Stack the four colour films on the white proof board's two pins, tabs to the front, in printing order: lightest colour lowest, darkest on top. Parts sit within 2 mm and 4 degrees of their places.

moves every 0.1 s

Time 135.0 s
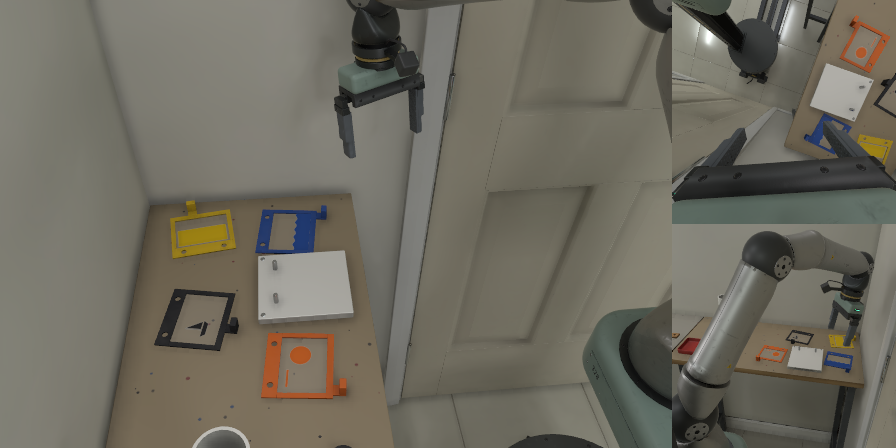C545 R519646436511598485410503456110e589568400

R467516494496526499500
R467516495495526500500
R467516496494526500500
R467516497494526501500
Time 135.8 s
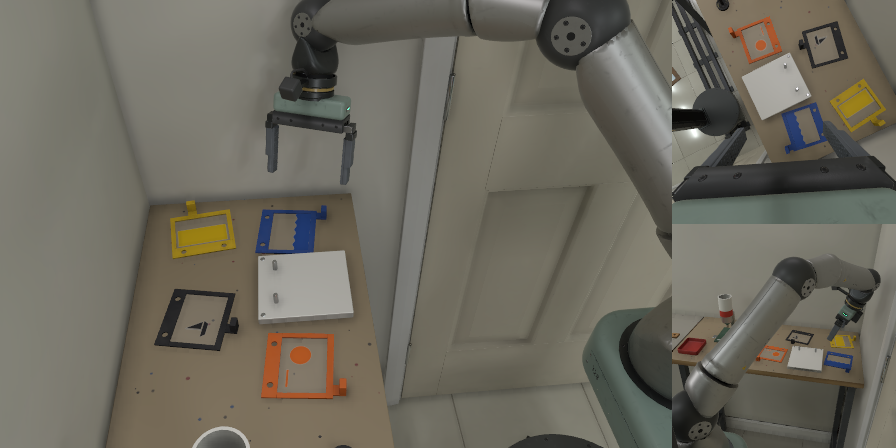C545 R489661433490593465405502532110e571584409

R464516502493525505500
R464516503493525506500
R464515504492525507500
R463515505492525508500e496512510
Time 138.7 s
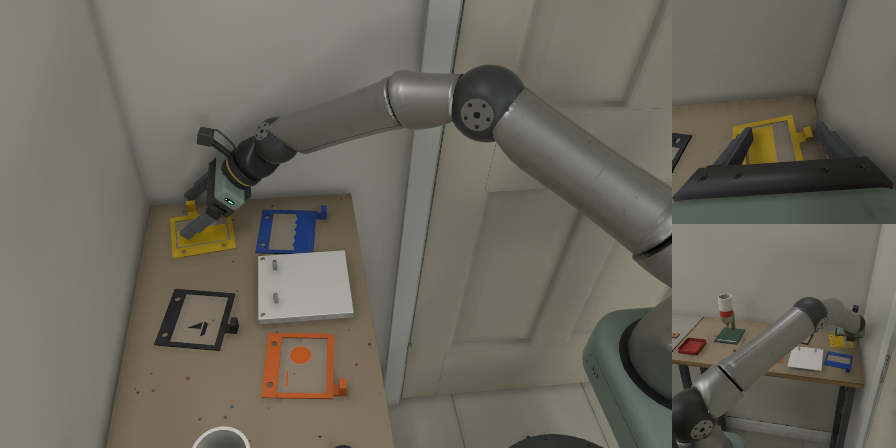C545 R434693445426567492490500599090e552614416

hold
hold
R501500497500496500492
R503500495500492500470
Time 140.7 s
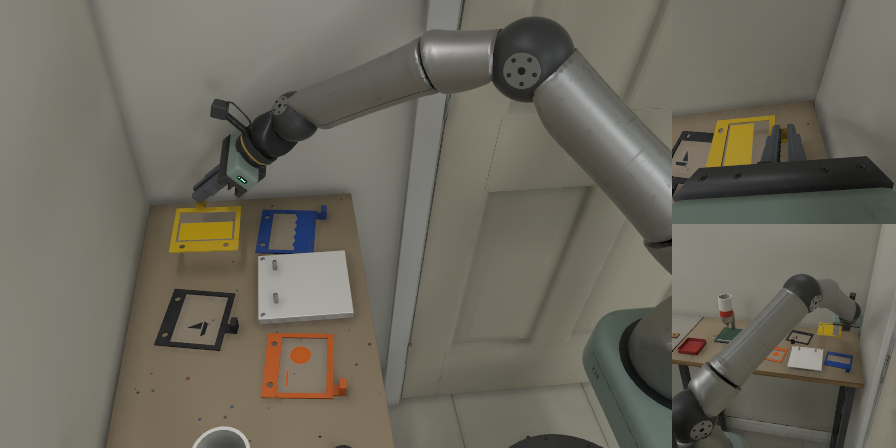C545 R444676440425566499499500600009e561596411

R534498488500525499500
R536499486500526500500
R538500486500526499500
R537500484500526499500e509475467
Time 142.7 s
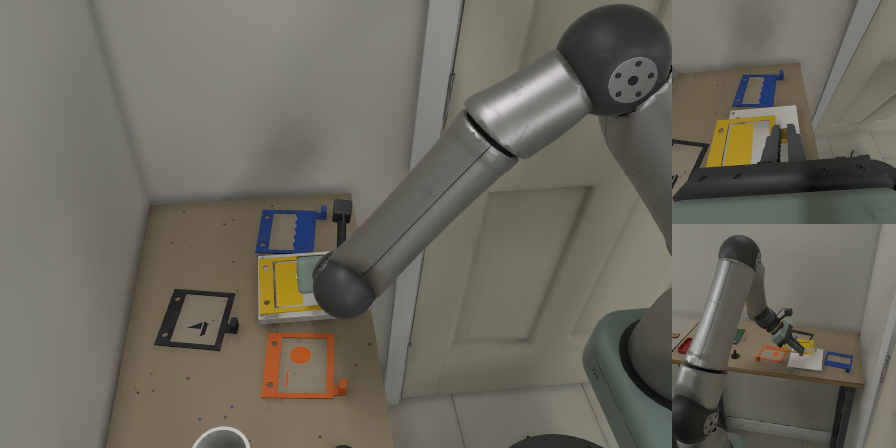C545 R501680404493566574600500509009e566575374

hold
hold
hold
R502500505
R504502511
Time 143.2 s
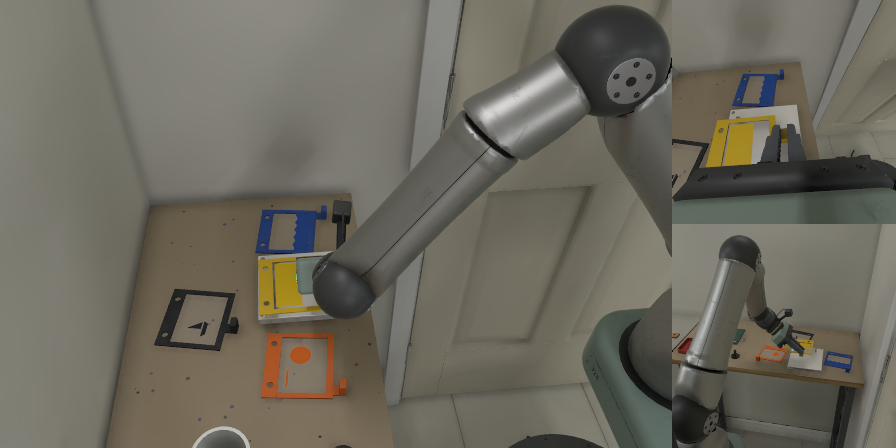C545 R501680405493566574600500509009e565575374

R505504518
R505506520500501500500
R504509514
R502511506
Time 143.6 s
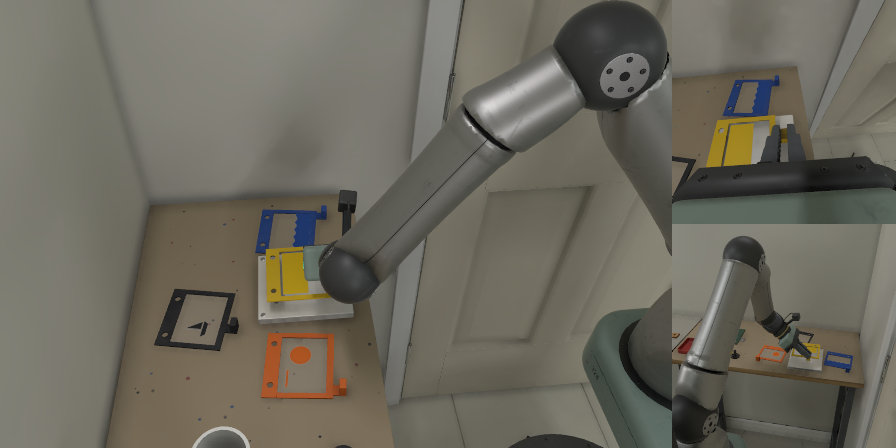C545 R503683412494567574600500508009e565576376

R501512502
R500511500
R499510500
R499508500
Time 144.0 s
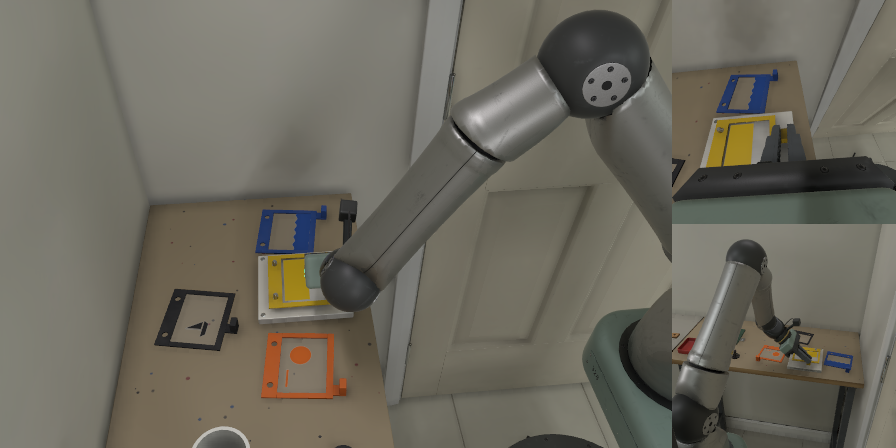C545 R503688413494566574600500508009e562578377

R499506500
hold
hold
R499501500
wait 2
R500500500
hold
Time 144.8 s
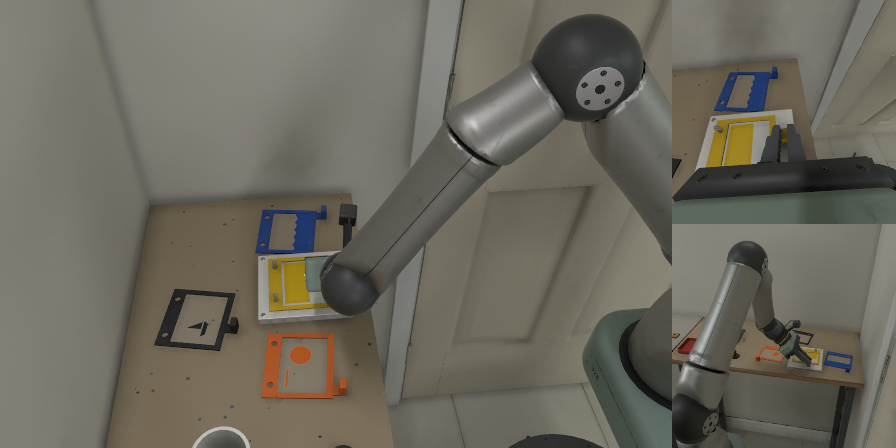C545 R503690413494566574600500508009e562579377

hold
hold
R500500500500500500510
R500500500500500500508
hold
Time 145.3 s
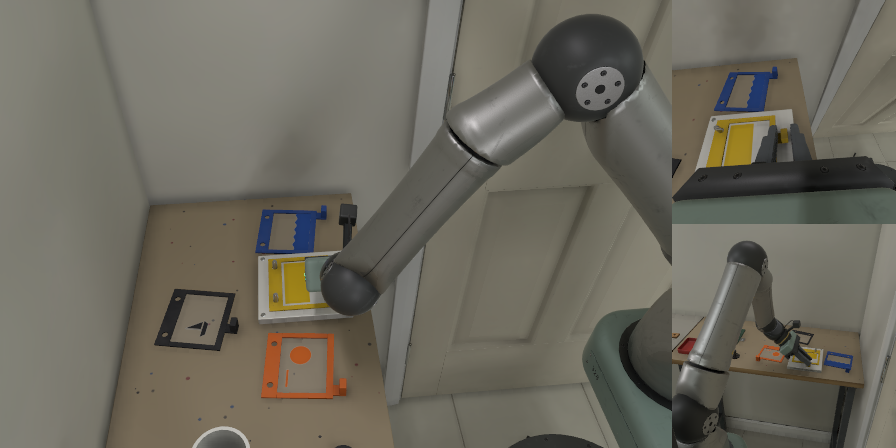C545 R503690413494566574600500508017e562579377

hold
R500498499
R500493497
R500487494500499500500
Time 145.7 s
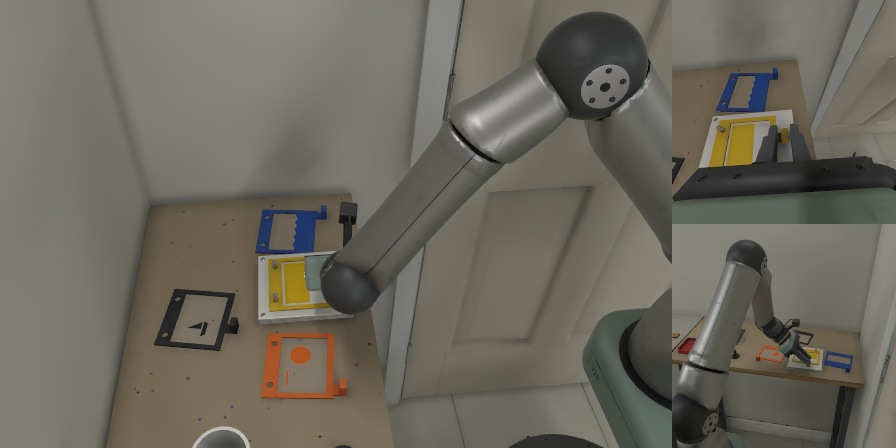C545 R503688412494567574600500508017e562578376

R500479491500497500500
R501478486499494500500
R502486482499488500500
R502494478499482500500
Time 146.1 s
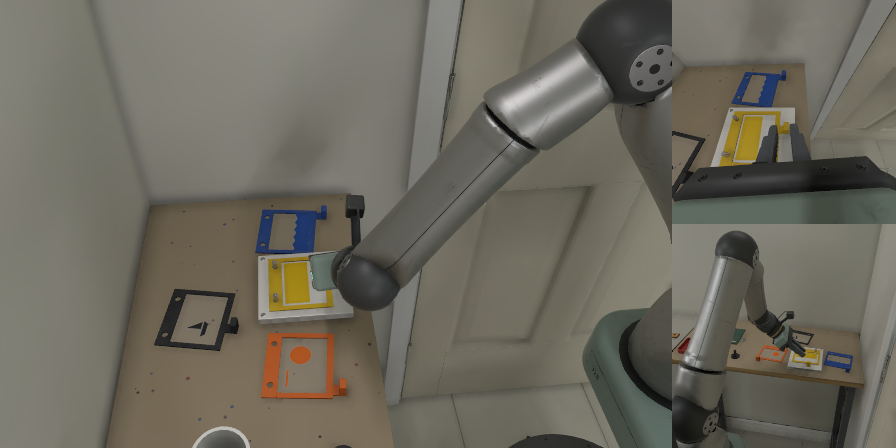C545 R504680405483567572597500522017e570572374

R503499474498477499500
R504501471498474499503
R504502469498473499500
R504502468498473499505
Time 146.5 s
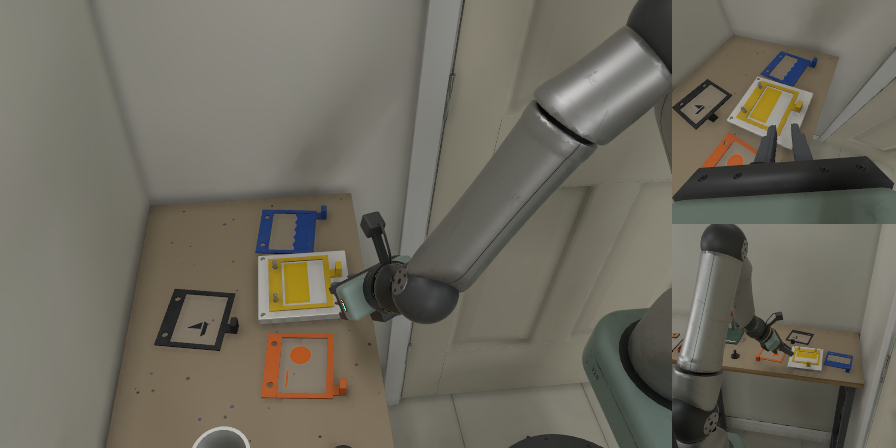C545 R505681392458569559581500558023e579566371

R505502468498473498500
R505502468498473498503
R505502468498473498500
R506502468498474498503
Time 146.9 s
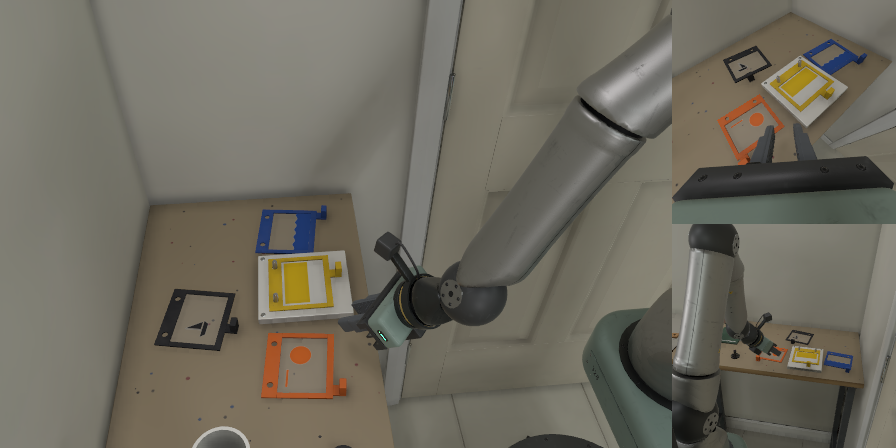C545 R508681378441572536551500586029e587562370

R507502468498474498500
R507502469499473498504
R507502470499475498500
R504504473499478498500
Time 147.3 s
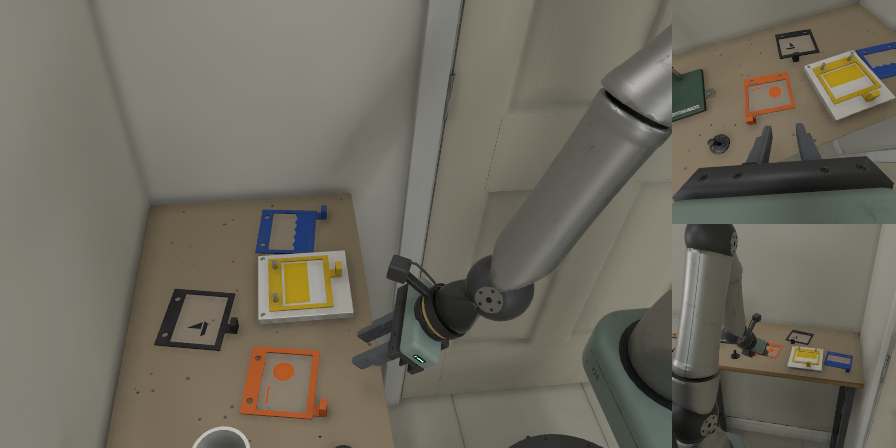C545 R511682364434574510515500599033e592560371

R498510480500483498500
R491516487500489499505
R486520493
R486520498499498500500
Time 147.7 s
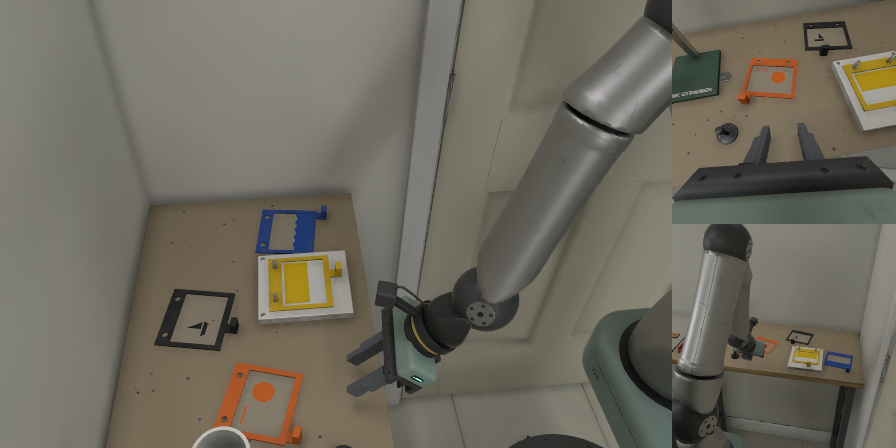C545 R507690359434576501501500600038e584564376

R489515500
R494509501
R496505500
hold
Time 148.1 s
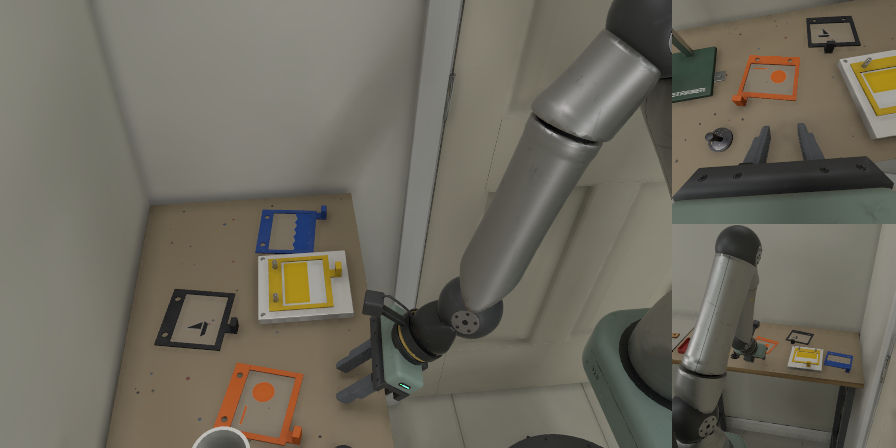C545 R504694360434576500501500600038e577568378

hold
R500500500
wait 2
R500495500
R500489499
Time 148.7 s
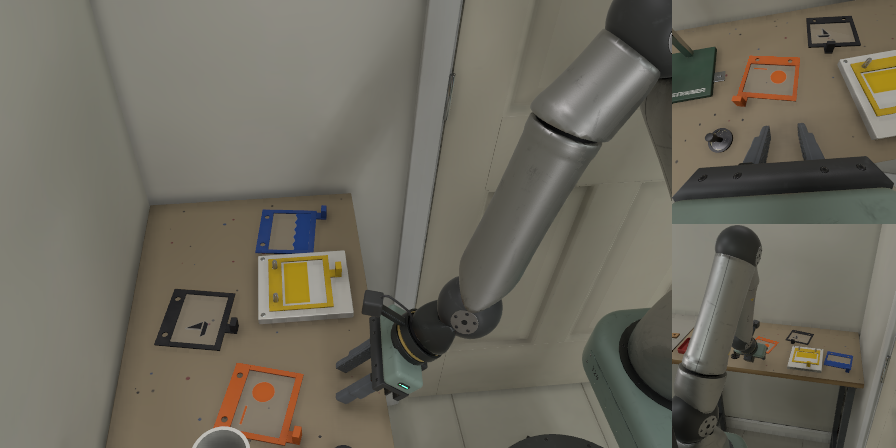C545 R504693360434576500501500600038e578567378

R497485495500502500500
R493486489500503500500
R486491479500506500500
R481496471500508500500
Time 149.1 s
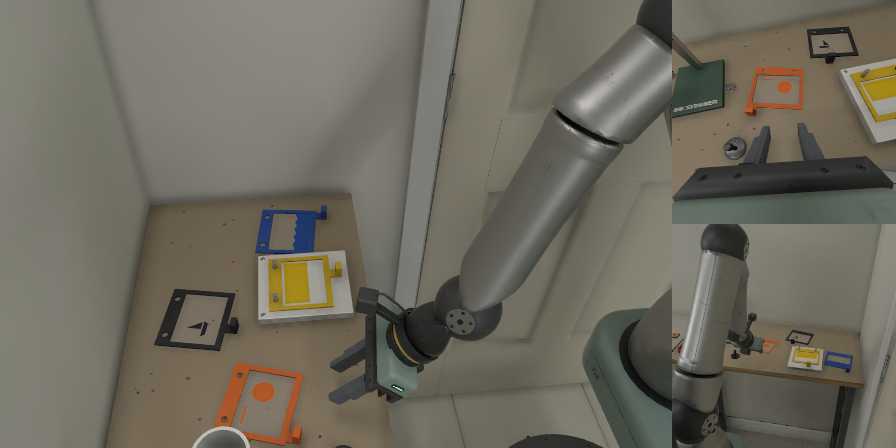C545 R501687355434575504506501600038e581565371

R478500467501509500500
R479501469501509500500e482510475
R481508478500507500500e480513486
R484514490500504500500e479514493
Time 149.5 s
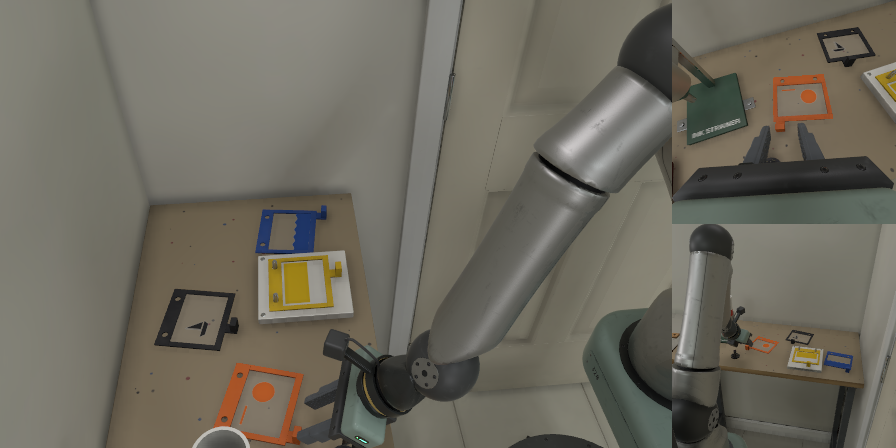C545 R492689342436576512518500598038e573569361

R488513497
R493508500
R497505501
R498502501
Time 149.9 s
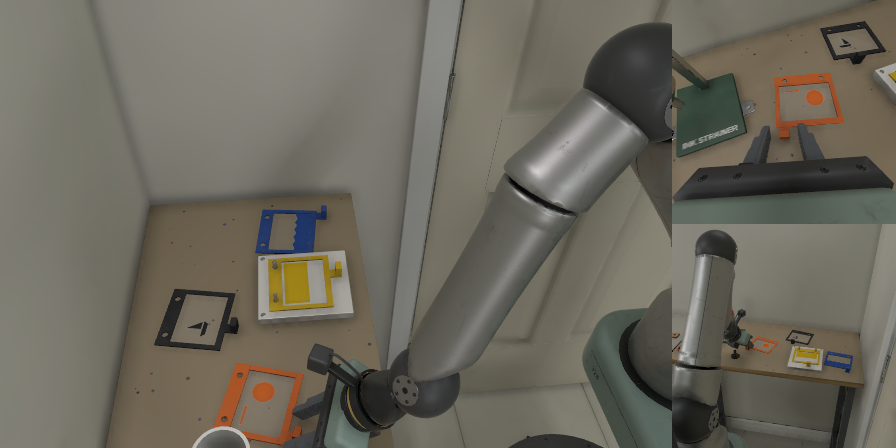C545 R488693342436576513519500598038e568573360

hold
R500500500
hold
hold
R500500500500500500462
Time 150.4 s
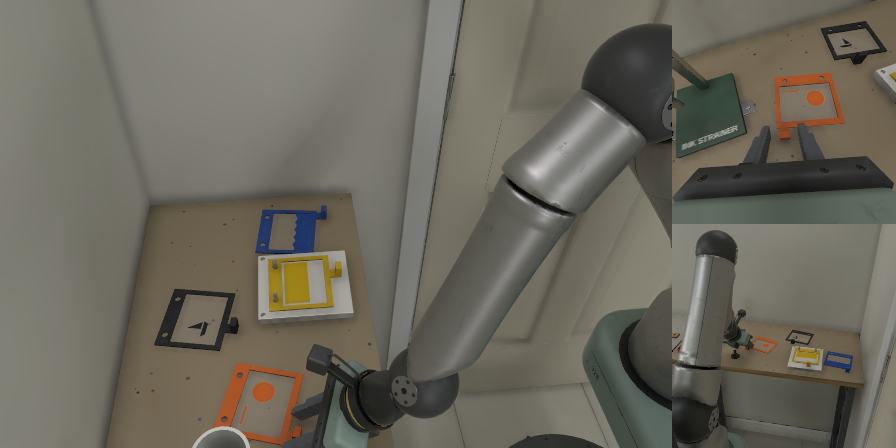C545 R488693342436575513519500598033e568573360

hold
hold
hold
R500497500
R500491500
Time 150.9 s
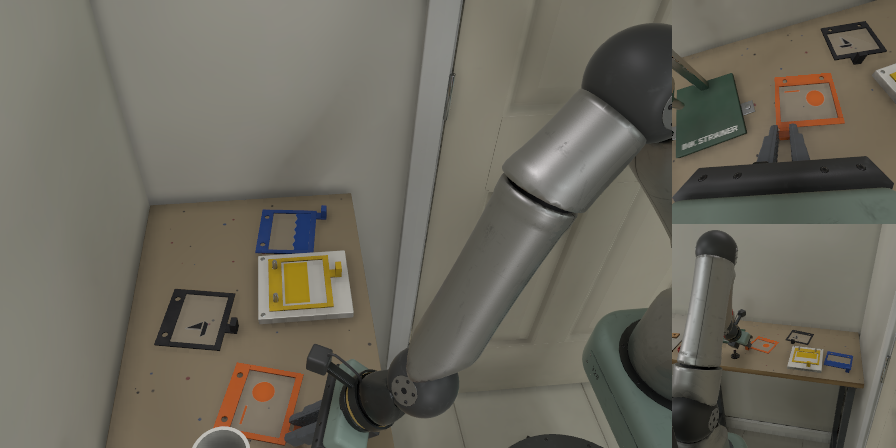C545 R488693342436575513519500598015e568573360

R501480501
R501469503
R503467511500498500500
R506472522500497500500
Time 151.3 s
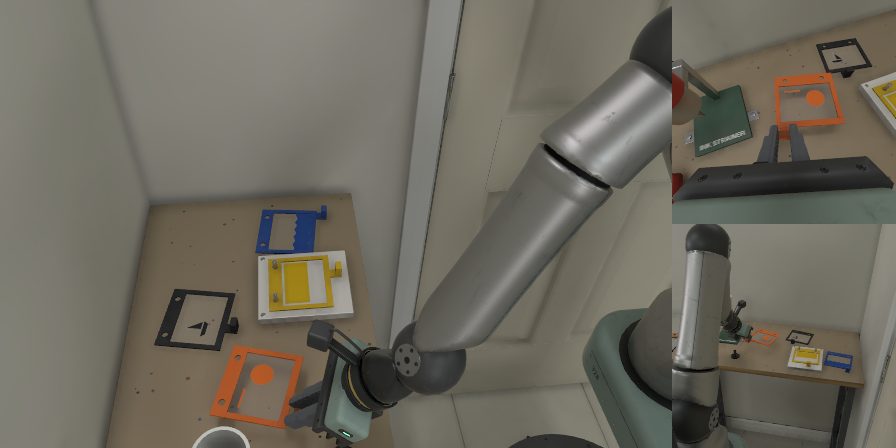C545 R488681343435575512518500598015e578566360

R509481535500495500500
R511490545500493500500
R513497547500493500500
R513499543500494500500
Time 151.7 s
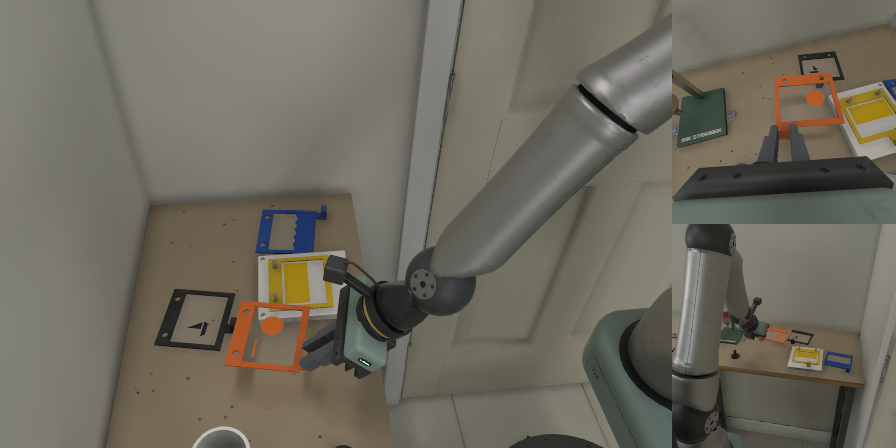C545 R493676361434575506509500600015e588561369

R511499539500494500500
R510499537500494500500
R510499537500495500500
R510499537500495500500
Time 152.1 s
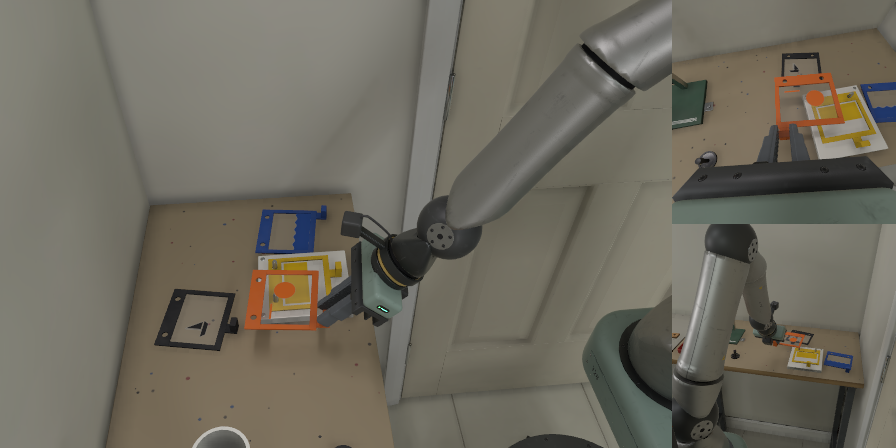C545 R498675378434575501501500600015e594561384

R510499538500494500500
R510499539500494500500
R508503533499495500500
R506508524499497500500
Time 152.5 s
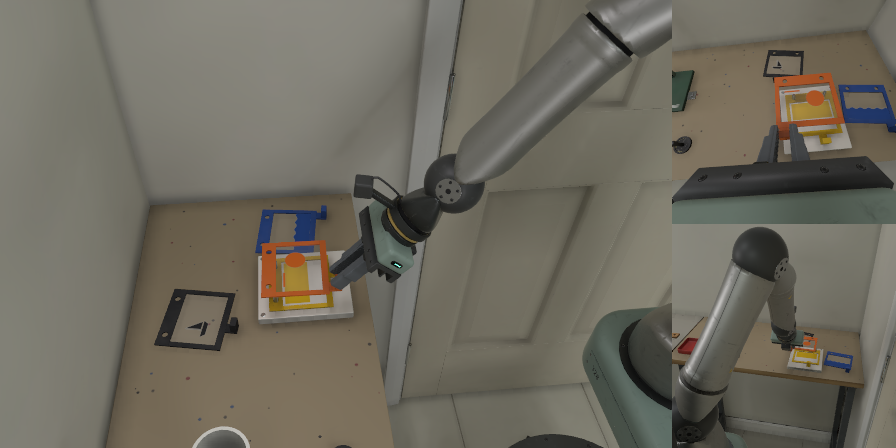C545 R502675394435576495492500600015e601564401

R503511514
R501511505
R500509501
R501505500
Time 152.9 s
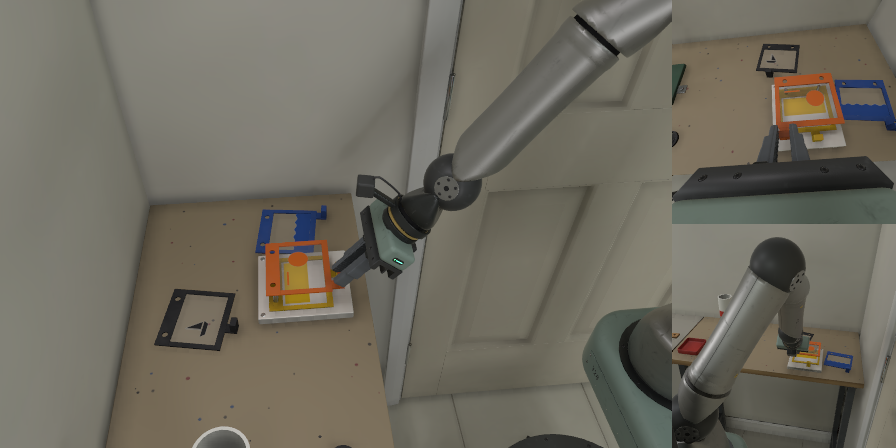C545 R503680397435576494491500600015e600567407

R501502500
R500501500
hold
hold
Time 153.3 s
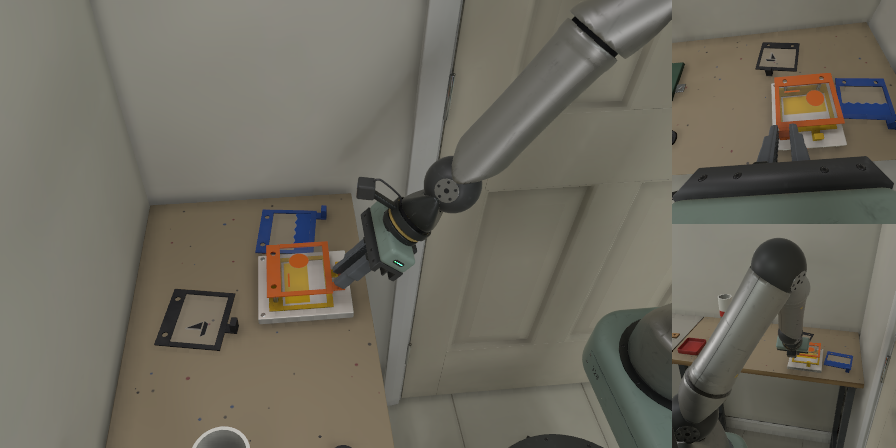C545 R503681397435576494491500600015e600568408

R500504500501499500500
R501508501
R501510501
R501511500
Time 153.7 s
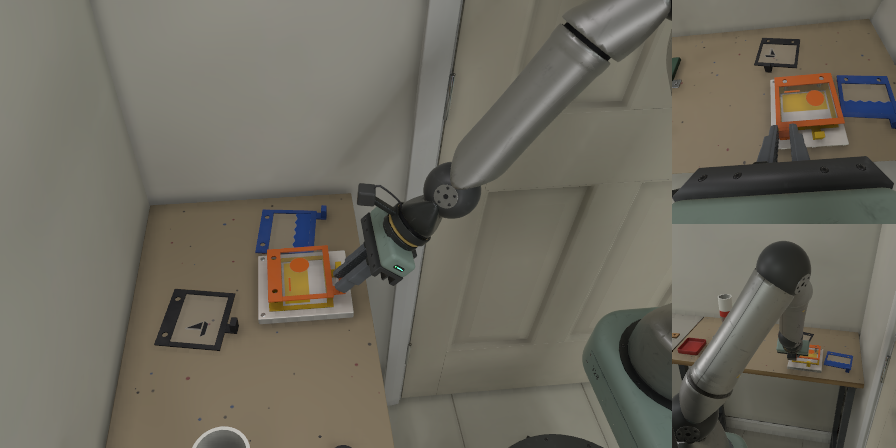C545 R503684397435576494490499600015e598569409

R500511500
R500510500
R500508500
R500506500
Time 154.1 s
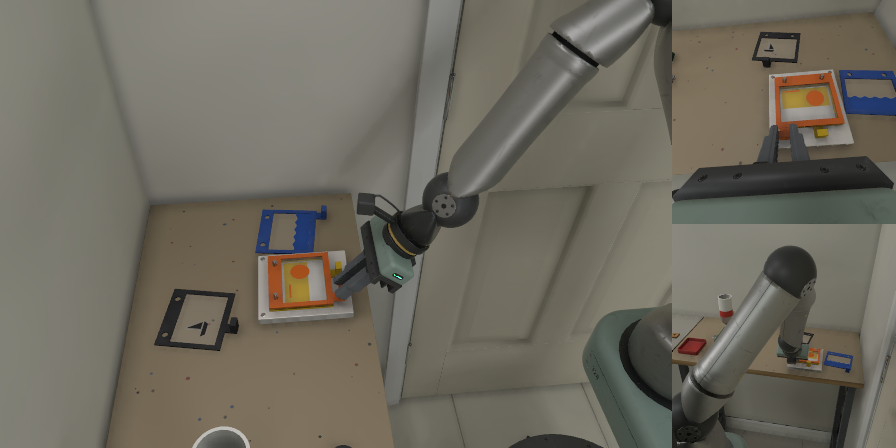C545 R503688397435576494490499600015e596572412

R500504500
R499502500
R499501500
hold
hold
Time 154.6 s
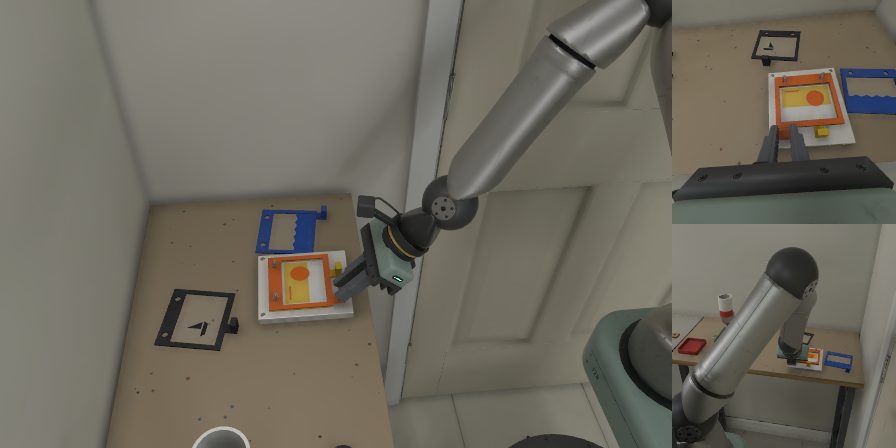C545 R503689397435575494490499600015e595572413

R500500500500500500510
hold
R501497500
R502492500
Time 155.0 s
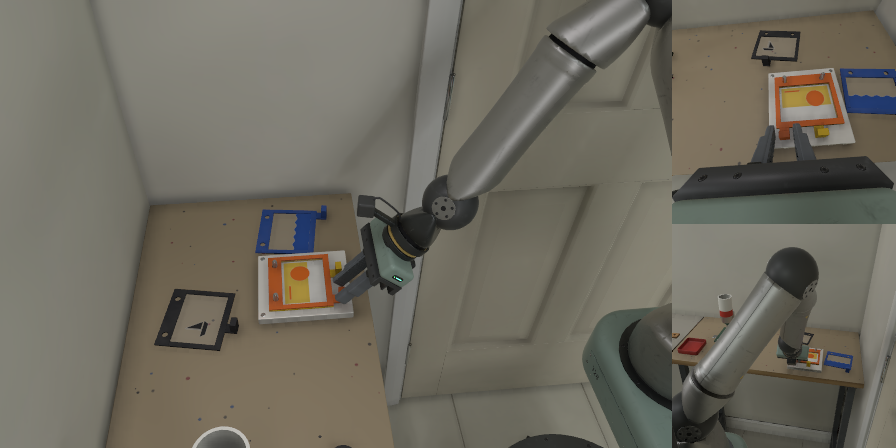C545 R503688397435575494490499600025e595572412

R504486502
R506481507500500500492
R505483517500501499500
R502490531500502499500
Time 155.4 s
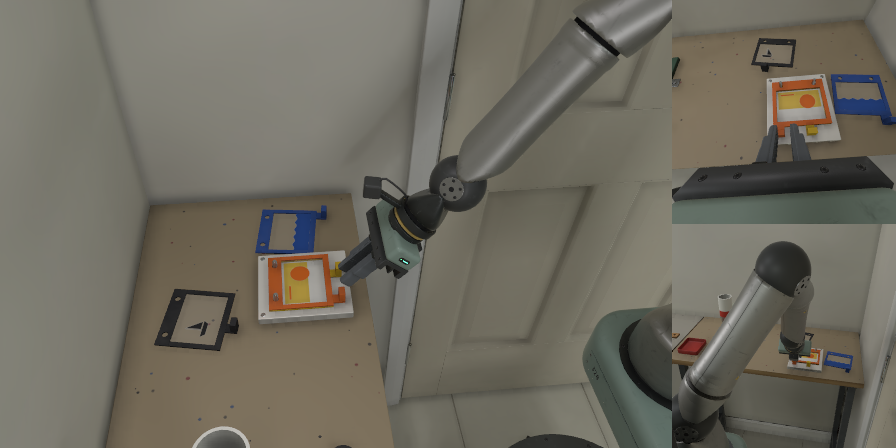C545 R505681401435576495491499600017e602568410

R498497543500503499500
R497501550500504499500
R496502552500504498506
R497502554500504498500
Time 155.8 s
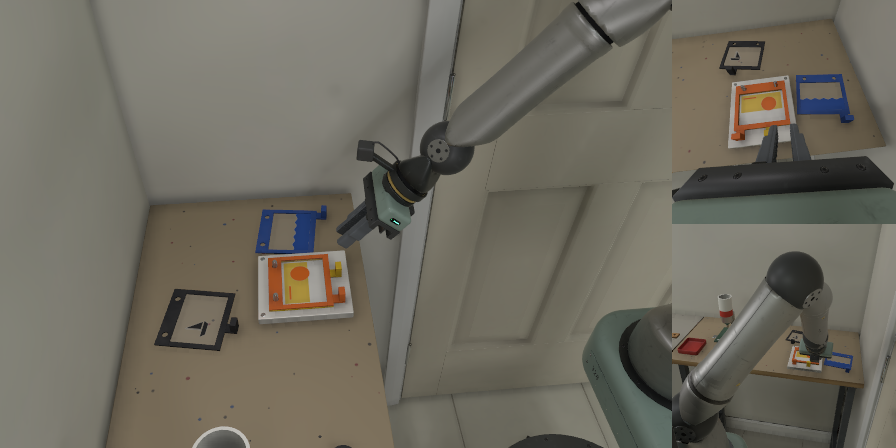C545 R504681422437577498496500600019e606572417

R497502552500504498509
R497503551500504499500e502514519
R494507545500504499505e498516519
R491514534500503499500e489517516
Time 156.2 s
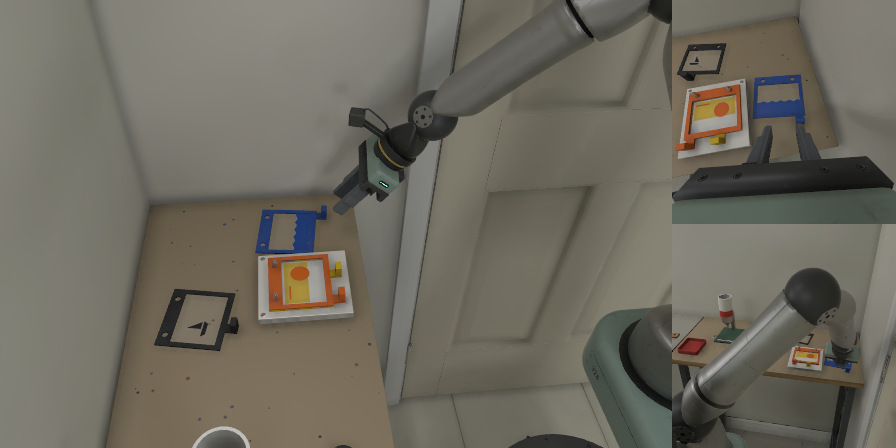C545 R503683444438579501502500600033e606578426

R486519519500502499505e483517513
R485521509
R488519503
R492513500
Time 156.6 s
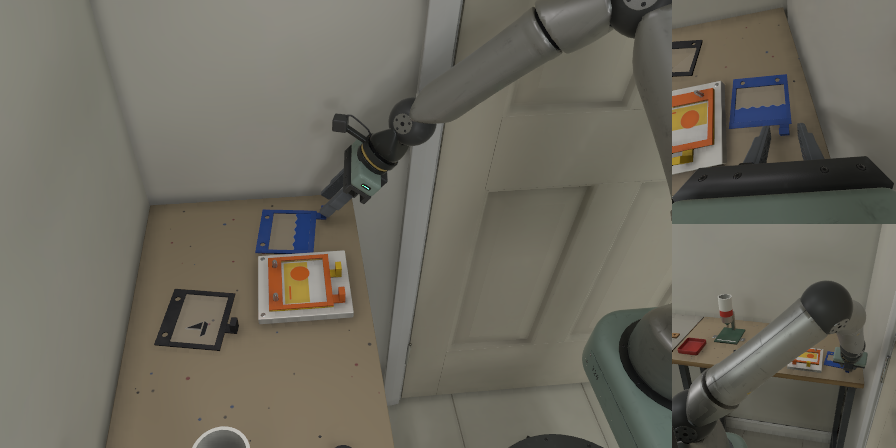C545 R497691449439579502504500600038e599585431

R495507500
R497504500
R498502500500500500503
hold
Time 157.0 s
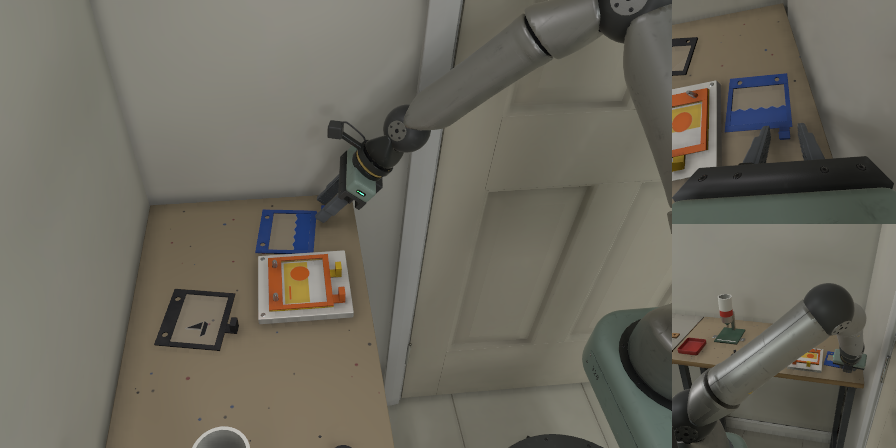C545 R495694449439579502504500600041e596587431

hold
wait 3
R500500500500500500460
hold
hold
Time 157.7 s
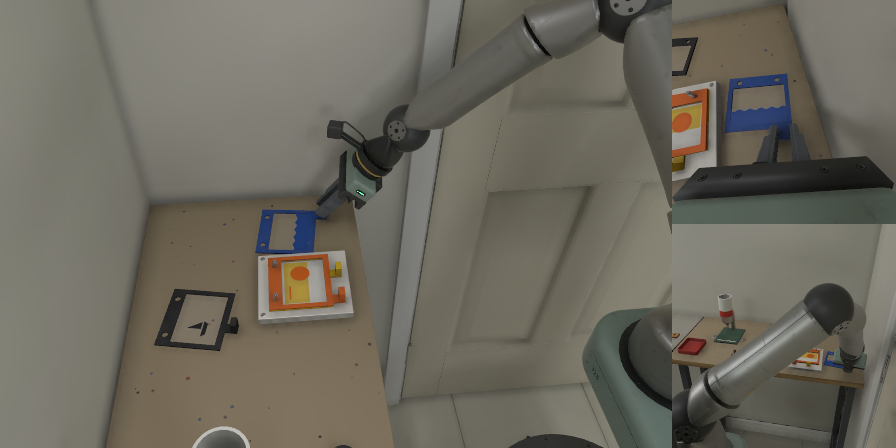C545 R495694449439579502504500600015e596587431

hold
R500497500
R500491500
R501482499
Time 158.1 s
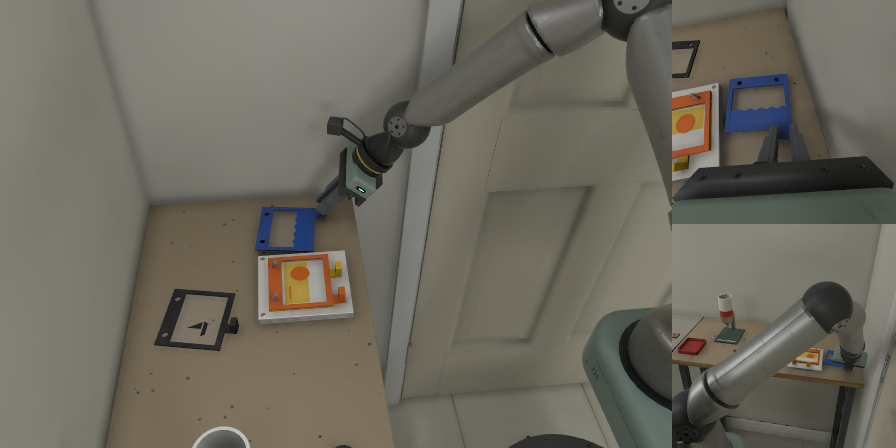C545 R495691449439579502504500600015e597586430

R501471498
R502466491500499500500
R504470480500497500500
R505479467500496500500
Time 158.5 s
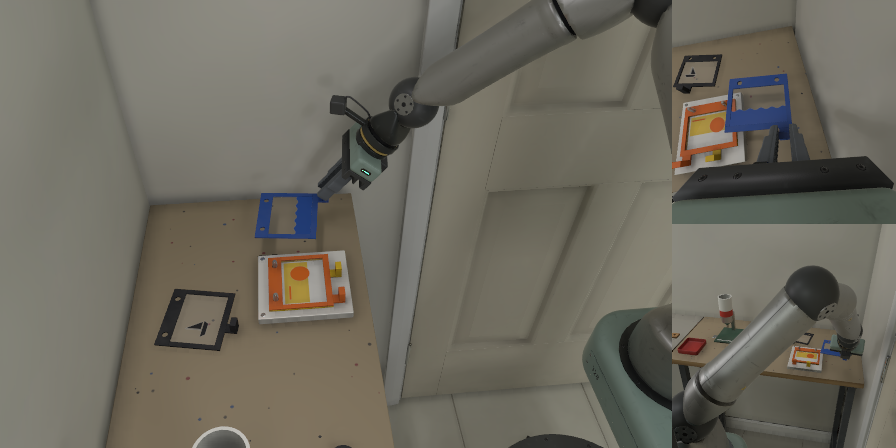C545 R497678443439579501501500600015e601578424

R508488456500495500500
R509495452500494500500
R509498454500494500500
R507502462499495500500
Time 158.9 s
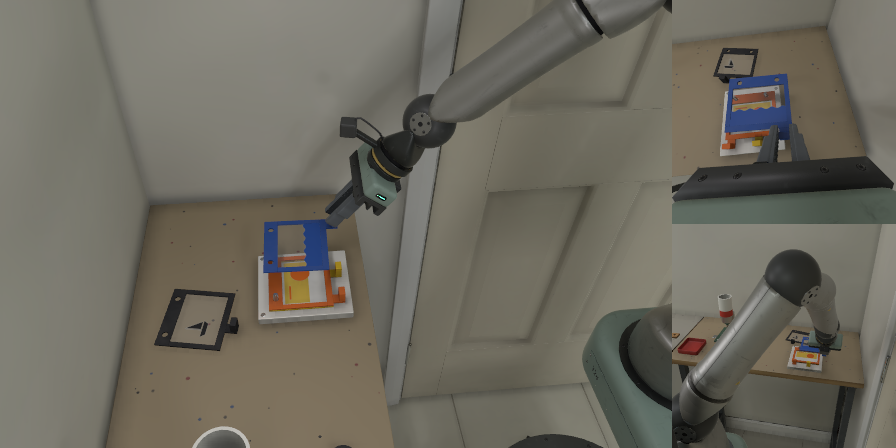C545 R500676423439579496493499600015e604571415

R504508475499497500500
R502511488
R501511495
R500508499
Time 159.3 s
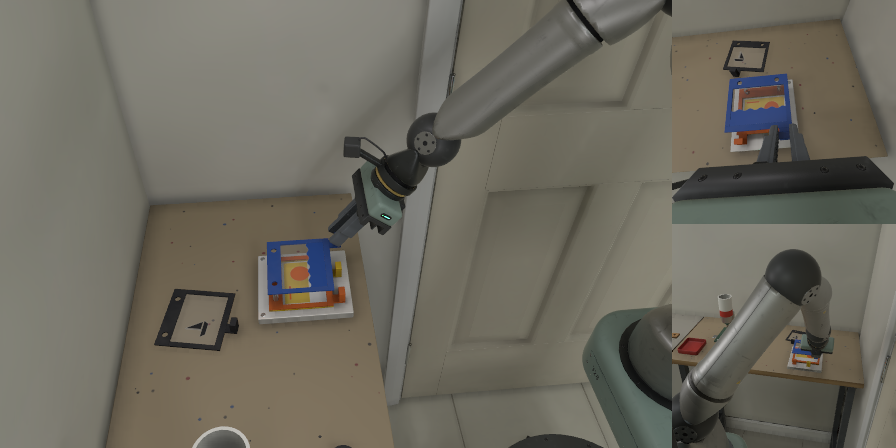C545 R501680418439579495491500600015e603571415

R499505500
R500502500
hold
hold
hold
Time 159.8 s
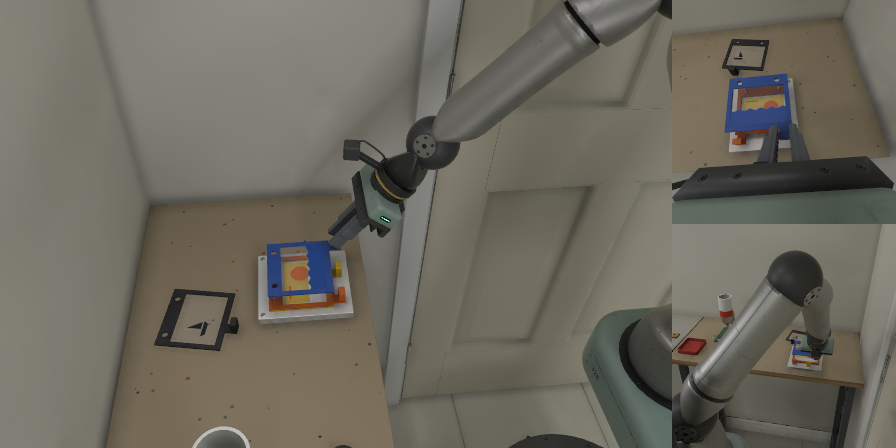C545 R501681418439579494491500600015e602572416

R500505501
R501511501
R500513501
R500512500
